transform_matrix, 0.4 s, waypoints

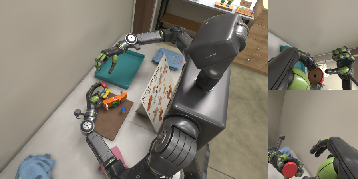R 467 -89 316, 0 71 -71, 57 58 58, 56, tips 15 12 124, 24 83 126, 6 82 125, -10 40 66, -21 39 59. L 443 -21 259, -29 -89 35, -89 38 25, 35, tips 15 -20 124, 24 -70 126, 7 -71 125, -10 -42 56, -22 -42 51. Base. Camera 132 454 963, 17 -60 -78, -91 -40 11
right matrix: -0.821 0.571 -0.002 0.467 0.404 0.582 0.706 -0.089 0.404 0.579 -0.708 0.316; gripper: 0.056; thumb: 0.015 0.012 0.124; index: 0.024 0.083 0.126; middle: 0.006 0.082 0.125; ring: -0.010 0.040 0.066; little: -0.021 0.039 0.059
left matrix: 0.354 -0.889 -0.289 0.443 0.236 0.384 -0.893 -0.021 0.905 0.248 0.346 0.259; gripper: 0.035; thumb: 0.015 -0.020 0.124; index: 0.024 -0.070 0.126; middle: 0.007 -0.071 0.125; ring: -0.010 -0.042 0.056; little: -0.022 -0.042 0.051
base: 0.000 0.000 0.000

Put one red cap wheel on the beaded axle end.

right matrix: -0.821 0.572 -0.002 0.467 0.404 0.582 0.706 -0.089 0.404 0.578 -0.709 0.316; thumb: 0.015 0.011 0.124; index: 0.023 0.083 0.126; middle: 0.006 0.081 0.125
left matrix: 0.482 -0.866 -0.132 0.458 0.459 0.378 -0.804 -0.040 0.746 0.327 0.580 0.272; gripper: 0.020; thumb: 0.017 -0.038 0.120; index: 0.023 -0.060 0.123; middle: 0.006 -0.063 0.123; ring: -0.011 -0.043 0.055; little: -0.022 -0.041 0.051
